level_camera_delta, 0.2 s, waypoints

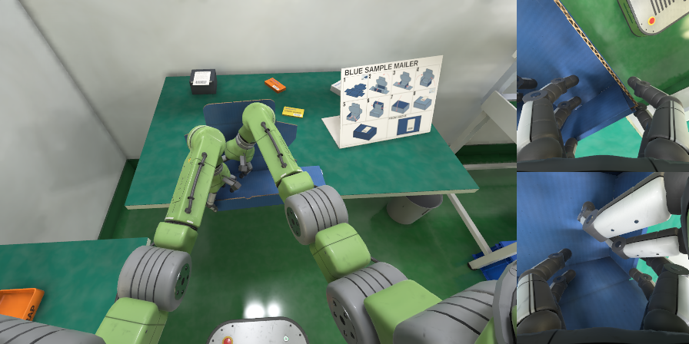R -108 652 508, -44 90 2, -89 -43 -16, 92, tips 19 -53 147, 18 55 145, -18 50 147, -18 -53 146. L -129 672 411, 0 100 1, -55 0 -84, 70, tips 18 43 147, 18 -43 146, -18 -43 146, -18 43 147. Base. Camera 723, 0 80 61, 100 0 0

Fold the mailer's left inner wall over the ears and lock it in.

R504527498499503489485t500500499i500461499m500491501r500501500 L500496508500499499501i500500500m500500500r500501501 B500500500
